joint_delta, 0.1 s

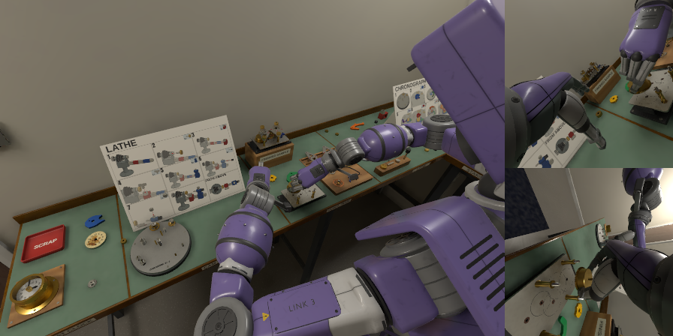R joints 101 31 -95 106 60 -31 -30, 502 80 81, 58 19 -79, -25 97 5, 25, tips 16 19 124, 15 73 125, 6 44 66, -10 42 59. L joints 53 69 -40 120 46 -29 22, 527 205 117, 42 -19 -89, -75 48 -45, 96, tips 15 12 123, 24 -105 124, 6 -106 125, -10 -40 66. Torso joints 442. Base. Camera 31 498 713, 66 -34 -67, -46 -89 0

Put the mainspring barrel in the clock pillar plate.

R479498493487479517496485t500506499i500495499m500500500r500499500 L501502501501501500500500t500500500i500500500m499500500r500500500
